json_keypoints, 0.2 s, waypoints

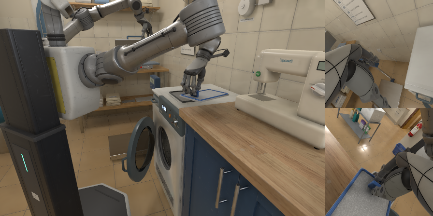R 297 -522 1001, 0 -1 -100, -93 37 0, 4, tips 17 41 135, 25 62 136, 6 61 135, -11 74 131. L 699 -40 1222, 0 0 -100, -100 0 0, 104, tips 9 10 133, 25 -112 135, 6 -113 135, -11 -113 131. Camera -444 -735 1211, 83 42 -35, 45 -89 0
{"right": {"points": [297.9, -520.9, 1121.1, 308.8, -526.3, 1001.1, 286.1, -517.1, 1001.1], "thumb": [16.9, 41.0, 135.0], "index": [24.9, 61.8, 135.6], "middle": [6.3, 61.4, 135.3], "ring": [-11.2, 74.4, 131.4]}, "left": {"points": [699.4, -40.8, 1342.1, 637.3, -40.4, 1222.2, 761.0, -40.4, 1222.0], "thumb": [8.8, 9.9, 133.1], "index": [24.9, -112.5, 134.8], "middle": [6.5, -112.5, 135.3], "ring": [-11.4, -113.2, 131.3]}}

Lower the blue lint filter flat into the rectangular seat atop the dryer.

{"right": {"points": [339.0, -498.9, 1121.4, 347.5, -503.9, 1001.4, 330.4, -493.5, 1001.4], "thumb": [21.8, 66.3, 125.1], "index": [23.1, 50.4, 131.3], "middle": [5.8, 51.1, 130.5]}, "left": {"points": [698.8, -40.4, 1342.4, 636.8, -40.2, 1222.5, 760.5, -40.2, 1222.4]}}
